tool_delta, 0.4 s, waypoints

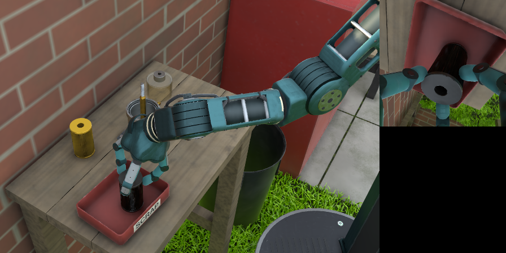R -85 767 625, -29 95 -8, 70 15 -70, 46, tips 0 -30 151, 28 16 152, -28 16 152. Camera 1676, 3 70 72, 100 -5 0

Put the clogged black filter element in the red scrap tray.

R500500500500500500485t500511496i485490494m515491495
